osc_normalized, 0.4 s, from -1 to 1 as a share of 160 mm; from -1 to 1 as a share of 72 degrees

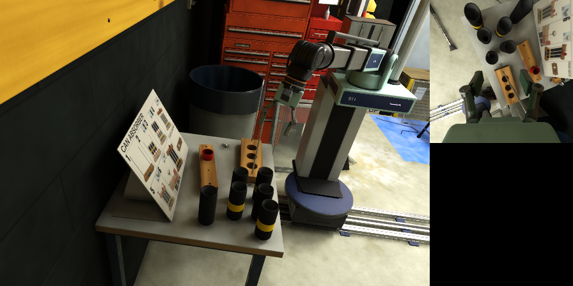R 715 -494 296, 17 -22 -96, -26 -95 17, 72. Camera 1521 -625 731, -84 -5 -54, -12 99 9

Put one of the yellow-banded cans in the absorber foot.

[0.020, 0.051, -0.484, 0.022, -0.151, -0.177, -0.50]
